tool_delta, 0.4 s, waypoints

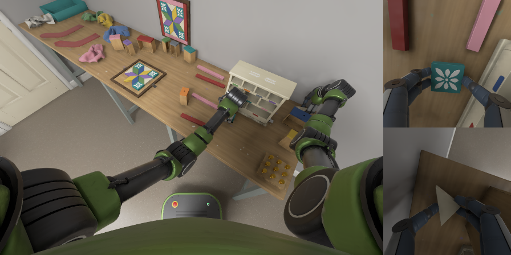R 667 701 529, 0 100 0, -22 0 -97, 28, tips 0 -22 145, 12 22 146, -12 23 146. L 219 700 481, 1 100 0, 43 0 90, 55, tips 0 36 145, 12 -36 147, -12 -36 147. Base. Head 0 60. Camera 747, 0 87 50, 100 0 0

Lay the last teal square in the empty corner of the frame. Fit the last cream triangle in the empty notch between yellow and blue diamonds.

R484503354502500494485t500509497i500492498m500493498 L615429473503494458486t500491498i500508499m500509499 B500500500 E501500
